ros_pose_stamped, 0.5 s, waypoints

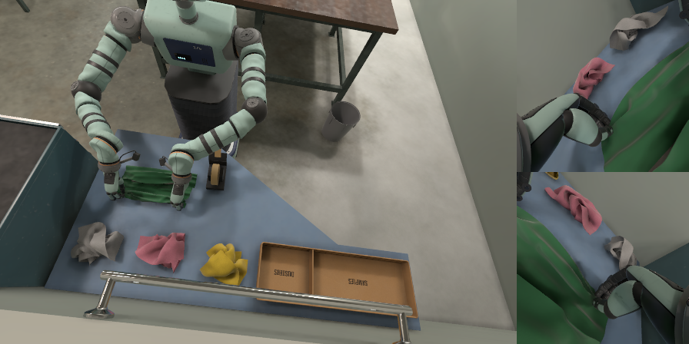R 706 -145 11, 0 1 -100, 100 0 0, 0, tips 14 36 102, 18 48 104, 4 47 104. L 710 69 11, 1 -1 -100, -100 0 -1, 0, tips 14 -36 102, 18 -47 104, 3 -47 104. Base. Camera 961 297 875, -44 5 -90, -12 99 11
right_pose: {position: {x: 0.7063, y: -0.1454, z: 0.0112}, orientation: {x: -0.706, y: -0.709, z: -0.003, w: 0.002}}
right_gripper: {position: 0.0000}
right_thumb: {thumb_x: 0.0137, thumb_y: 0.0362, thumb_z: 0.1021}
right_index: {index_x: 0.0176, index_y: 0.0481, index_z: 0.1039}
right_middle: {middle_x: 0.0035, middle_y: 0.0475, middle_z: 0.1038}
left_pose: {position: {x: 0.7095, y: 0.0690, z: 0.0114}, orientation: {x: -0.709, y: 0.705, z: -0.006, w: 0.001}}
left_gripper: {position: 0.0000}
left_thumb: {thumb_x: 0.0137, thumb_y: -0.0362, thumb_z: 0.1023}
left_index: {index_x: 0.0178, index_y: -0.0475, index_z: 0.1043}
left_middle: {middle_x: 0.0034, middle_y: -0.0468, middle_z: 0.1038}
base: {forward: 0.0000, left: 0.0000, turn_left: 0.000}

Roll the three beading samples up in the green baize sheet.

right_pose: {position: {x: 0.7052, y: -0.1461, z: 0.0258}, orientation: {x: -0.707, y: -0.707, z: 0.002, w: -0.002}}
right_gripper: {position: 0.0004}
right_thumb: {thumb_x: 0.0137, thumb_y: 0.0420, thumb_z: 0.1000}
right_index: {index_x: 0.0175, index_y: 0.0420, index_z: 0.1028}
right_middle: {middle_x: 0.0035, middle_y: 0.0453, middle_z: 0.1037}
left_pose: {position: {x: 0.7068, y: 0.0700, z: 0.0243}, orientation: {x: -0.709, y: 0.705, z: -0.001, w: 0.002}}
left_thumb: {thumb_x: 0.0137, thumb_y: -0.0422, thumb_z: 0.0999}
left_index: {index_x: 0.0174, index_y: -0.0417, index_z: 0.1022}
left_middle: {middle_x: 0.0035, middle_y: -0.0452, middle_z: 0.1030}
